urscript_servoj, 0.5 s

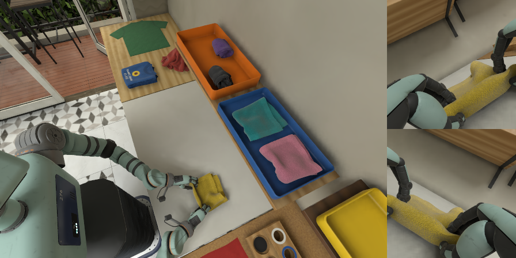R joints 12 28 -31 109 3 -42 69, 491 -116 799, 42 37 -83, 89 0 46, 10, tips 14 32 102, 17 53 104, 4 57 104. L joints 25 17 -49 100 -10 -56 92, 491 -16 799, 42 -38 -83, -89 0 -46, 12, tips 15 -31 102, 18 -54 104, 4 -56 104. Torso joints 244. Base. Camera 405 -198 1696, 21 46 -86, 92 -39 1
servoj([0.2013, 0.4943, -0.5441, 1.9109, 0.0467, -0.7265, 1.2101]) # right
rq_move(224) # right
set_thumb([0.014, 0.032, 0.102]) # right
set_index([0.017, 0.053, 0.104]) # right
set_middle([0.004, 0.057, 0.104]) # right
servoj([0.4383, 0.3035, -0.8518, 1.7538, -0.1831, -0.9844, 1.6009]) # left
rq_move(219) # left
set_thumb([0.015, -0.031, 0.102]) # left
set_index([0.018, -0.054, 0.104]) # left
set_middle([0.004, -0.056, 0.104]) # left
set_torso([0.244])
set_base([0.000, 0.000, 0.0000])

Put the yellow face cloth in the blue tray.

servoj([0.1380, 0.4208, -0.5050, 1.8490, -0.2497, -0.5019, 1.2158]) # right
rq_move(255) # right
set_thumb([0.015, 0.045, 0.098]) # right
set_index([0.017, 0.041, 0.101]) # right
set_middle([0.004, 0.051, 0.103]) # right
servoj([0.3958, 0.2809, -0.8584, 1.6914, -0.4962, -0.8528, 1.7060]) # left
rq_move(255) # left
set_thumb([0.015, -0.044, 0.098]) # left
set_index([0.017, -0.041, 0.101]) # left
set_middle([0.004, -0.047, 0.103]) # left
set_base([0.000, 0.000, -0.0002])
